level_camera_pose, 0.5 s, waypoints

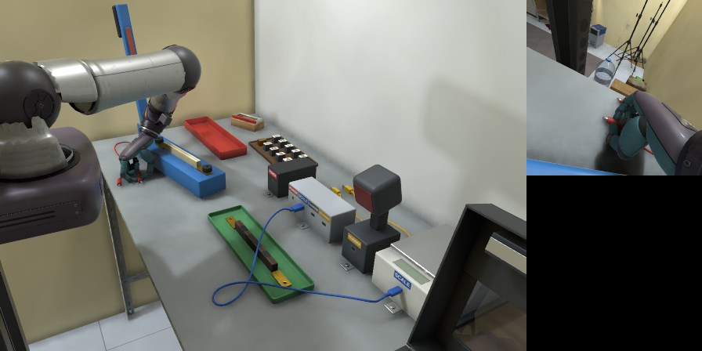R -354 587 1103, 14 96 -24, -87 1 -50, 0, tips 19 37 106, 19 57 108, 7 44 69, -10 40 61, -21 40 55. Base. Camera 583, 0 46 89, 100 0 0
R412647526514596476413501450000t500500500i500500500m500500500r500500500l500500500 B500500500

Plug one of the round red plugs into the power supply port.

R412641526t500509495i502489494m500500494r500502495l500501496
